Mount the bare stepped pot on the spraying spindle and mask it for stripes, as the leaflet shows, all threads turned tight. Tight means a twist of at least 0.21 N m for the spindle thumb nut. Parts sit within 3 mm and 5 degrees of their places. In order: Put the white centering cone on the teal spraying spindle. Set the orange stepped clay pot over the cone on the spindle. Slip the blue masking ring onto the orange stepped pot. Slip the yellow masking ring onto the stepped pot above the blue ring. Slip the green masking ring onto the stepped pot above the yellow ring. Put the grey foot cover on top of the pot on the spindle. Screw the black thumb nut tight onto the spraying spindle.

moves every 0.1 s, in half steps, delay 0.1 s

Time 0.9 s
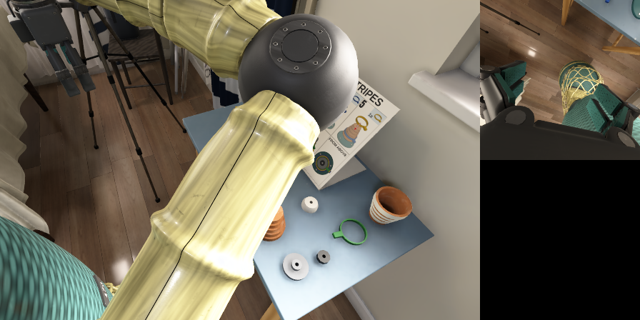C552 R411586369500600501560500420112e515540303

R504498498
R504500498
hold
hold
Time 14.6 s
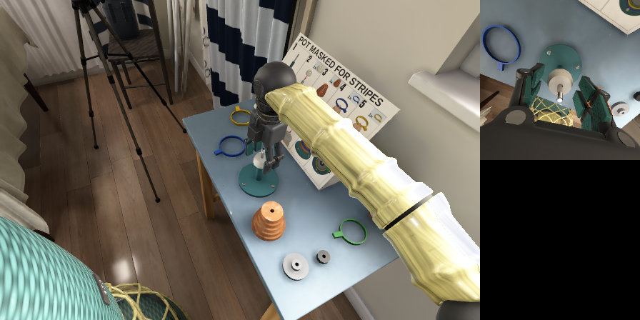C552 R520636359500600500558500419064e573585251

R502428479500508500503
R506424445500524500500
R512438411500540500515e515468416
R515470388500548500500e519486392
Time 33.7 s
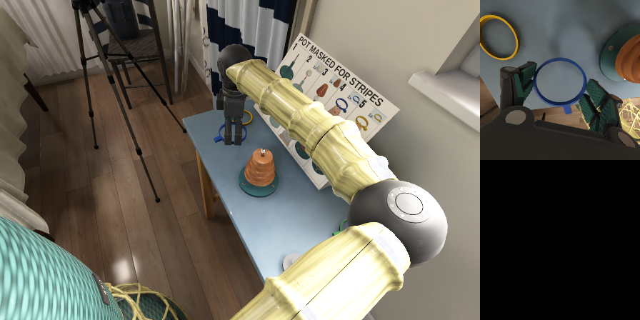C552 R500643393500600501501501400087e555583285

R520406467498450501500
R529430452500434500500
R533452443500426500500
R535468438498422501500
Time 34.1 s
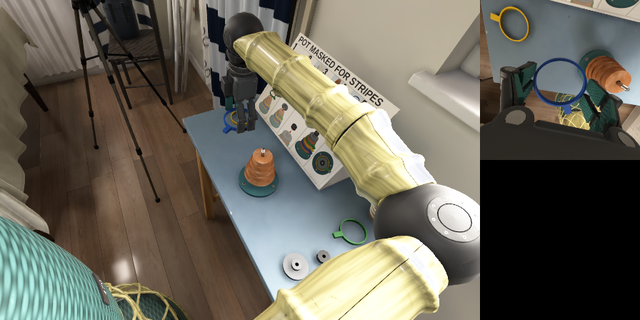C552 R505624385500600501541501409087e558574278

R538480434498420501500e535514438
R541492431498420501500e536524435
R541504431498422501500e535528433
R538528434498422501500
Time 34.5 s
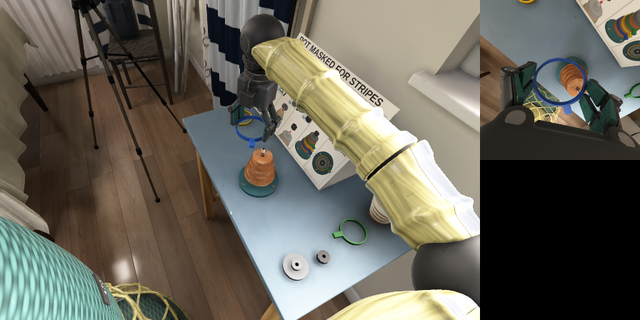C552 R513620370500600501586500449087e566576264

R531554442498430501500
R522578461498456501500
R510588482498482501500
R502572495e507540492
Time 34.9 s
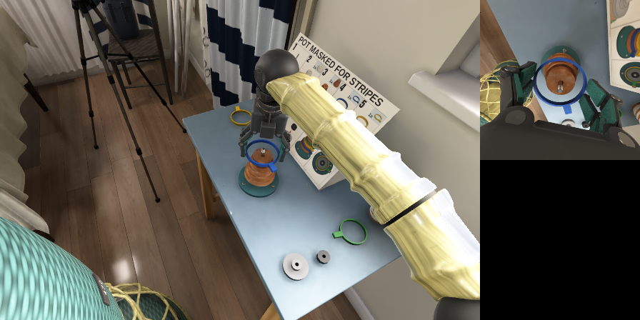C552 R520636359500600500599500489087e573587251

R499548498e504532498
R499524498
R500512500
hold
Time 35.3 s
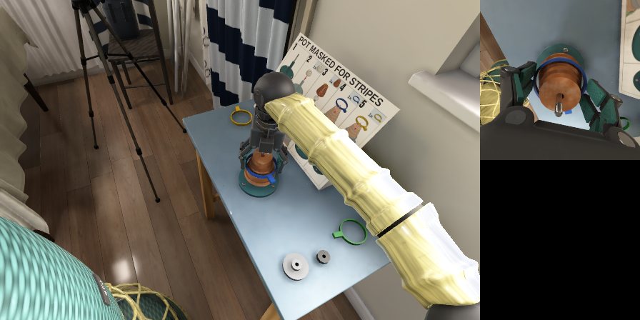C552 R520643359500600500599500489087e573592251

R498502501
hold
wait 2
R500502500
R498506501
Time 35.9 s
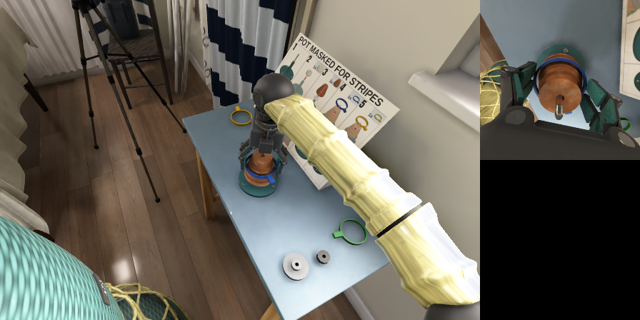C552 R520643359500600500599500489087e573592251

R498508501
R500510500
R500510500
R500510500
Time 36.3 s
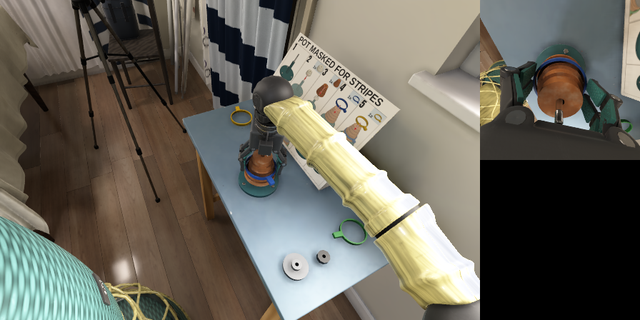C552 R520645359500600500599500489087e573593251

R498510501
R497510499
R499510498
R500510500
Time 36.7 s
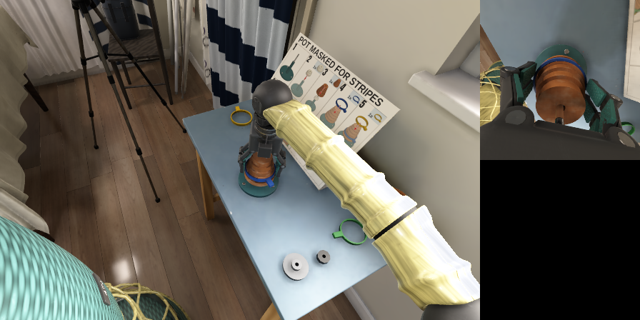C552 R520647359500600500599500489087e574594251

R500510500
R498510501
R500510500
R500500500
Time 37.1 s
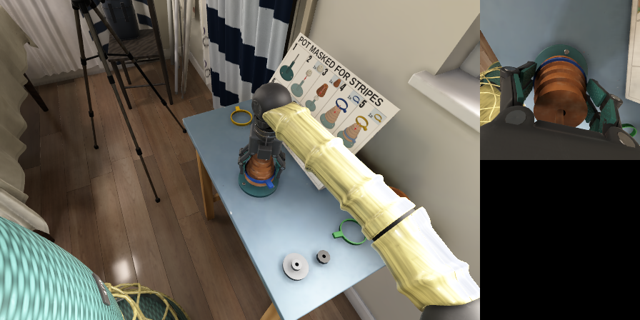C552 R520649359500600500599500489087e574594251

hold
hold
hold
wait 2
R500500500500500500520
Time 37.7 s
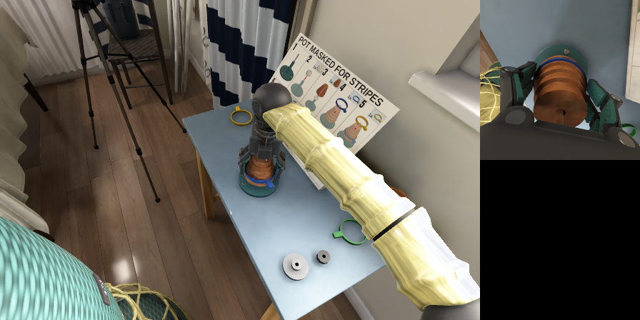C552 R520649359500600500599500489087e574594251

hold
hold
hold
hold
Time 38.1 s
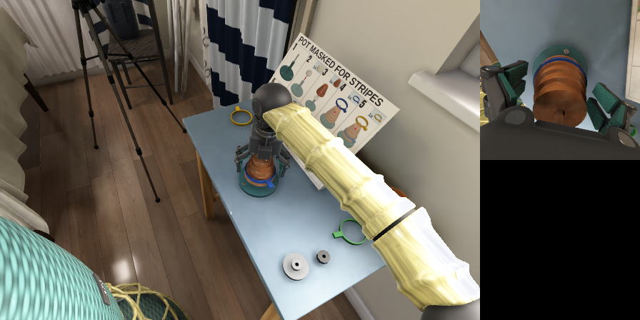C552 R520649359500600500599500489107e574594251

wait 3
R498490501
R498478501
R500450500
R499424503500502500500
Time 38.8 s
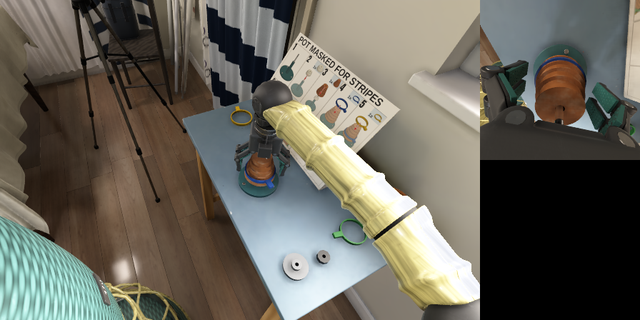C552 R520647359500600500599500489108e574593251

R497400517502510499500e491452513
R493396534500522500500
R491424552498546501500
R489460567499570498500
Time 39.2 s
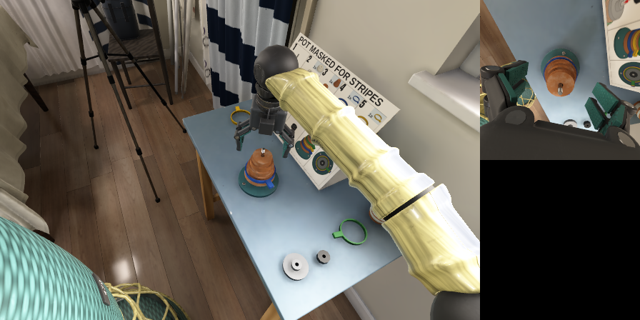C552 R519627363500600500598500481107e571582254

R490488569499580498500
R490500564500582500500e474490554
R490508564500582500500
R490514564501582497500
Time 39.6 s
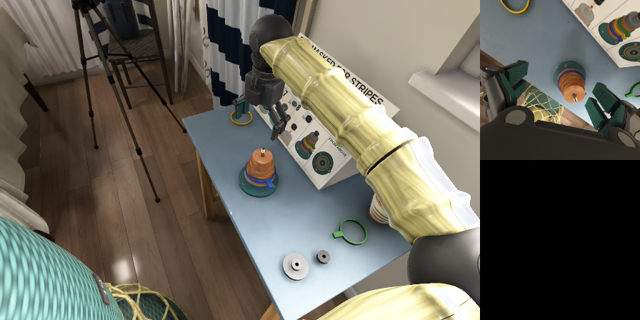C552 R516622377500600500571500430107e565576267

R487514563501582497500
R487514563502582499500
R491514561502582499500
R489516562501582497500e466500551
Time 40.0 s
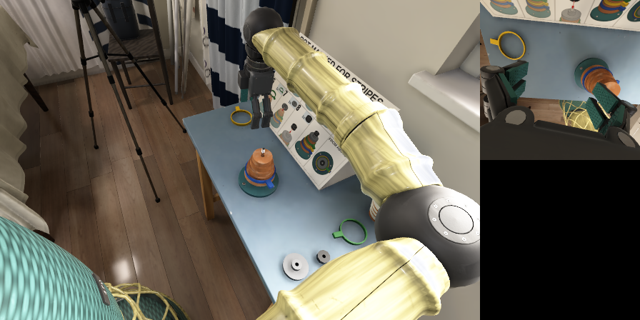C552 R513625393500600500508500400107e555573281

R489516562501582497500
R489516562502580499500
R492516563502580499500
R491518561502582499500
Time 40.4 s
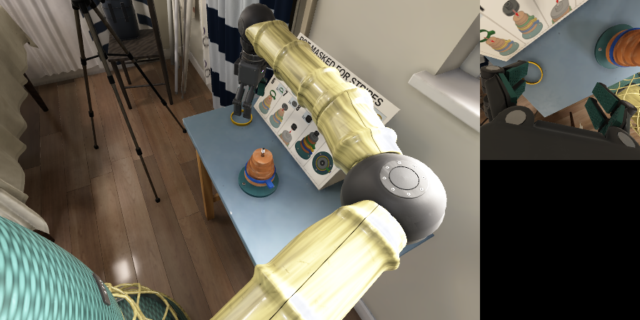C552 R511627405500600500454500411107e549573290

R490524560500582500500
R489530558501582497500
R491538552501582497500
R491544548502580499500
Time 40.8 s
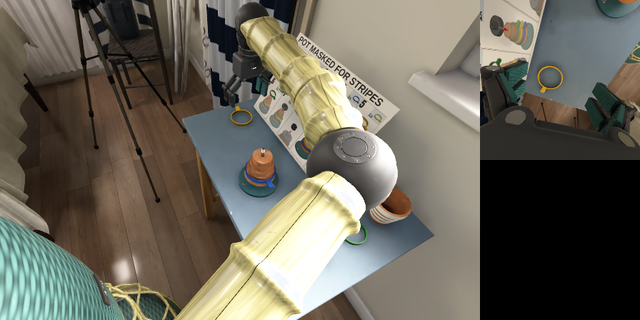C552 R508633420500600500407500463107e536575304

R494556540502578499500
R495566533501572497500
R496560520501550497500
R497548508502526499500
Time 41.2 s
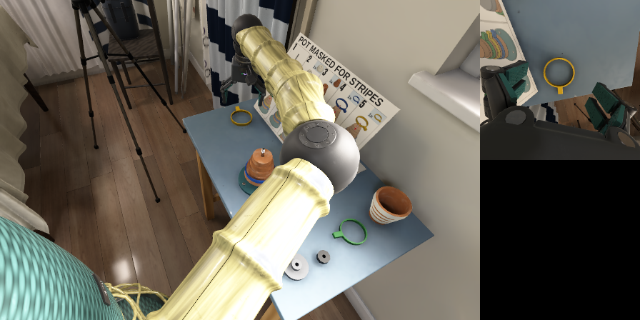C552 R507644427500600500401500513107e531579309

R500532500
R500516500500502500500
R500504500
hold
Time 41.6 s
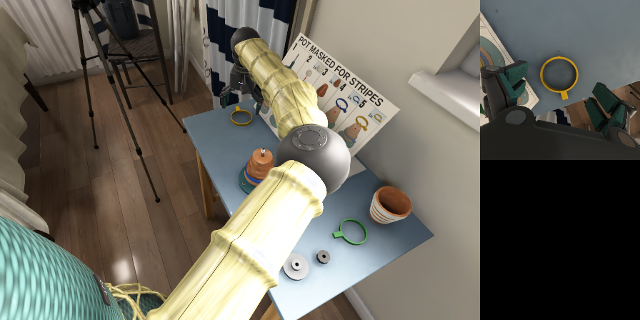C552 R507651429500600500403500525107e531582311

hold
hold
R500500500
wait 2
R500512500
